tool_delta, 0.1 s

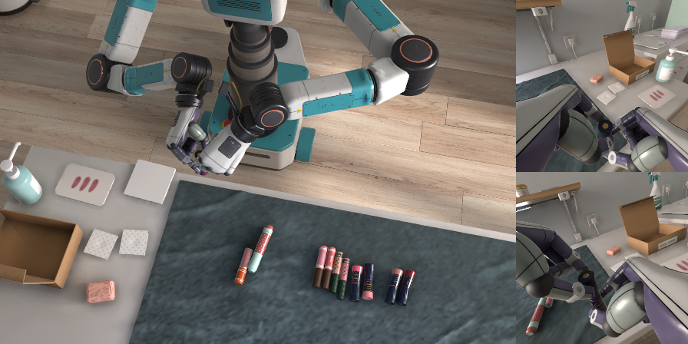R -164 1223 654, 49 61 -62, -78 0 -62, 1, tips 15 31 122, 17 60 122, 7 33 70, -8 29 64, -17 31 56. L -158 1178 649, -46 84 29, 49 -3 87, 1, tips 15 -32 122, 17 -62 122, 7 -33 70, -8 -29 64, -17 -31 56. Camera 1326, -2 89 46, 100 3 0

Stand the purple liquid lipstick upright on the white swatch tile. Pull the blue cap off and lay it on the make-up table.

R501498500486498510499t502518494i503481494m500500500r500500499l501500501 L500500499510500484499t502483494i502517495m500500501r500500500l501500501
